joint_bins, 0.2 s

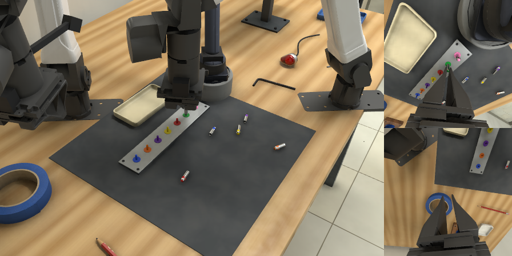R joints -1 -10 113 82 87 17, 225 -283 129, -7 5 -100, 31 95 3, 18. L joints 77 25 92 62 91 68, 101 -63 38, 1 -1 -100, 17 99 -1, 6. Camera 728 -98 530, -74 6 -67, 7 100 1

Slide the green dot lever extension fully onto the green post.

128 128 128 128 128 128 60 128 129 130 126 128 128 0
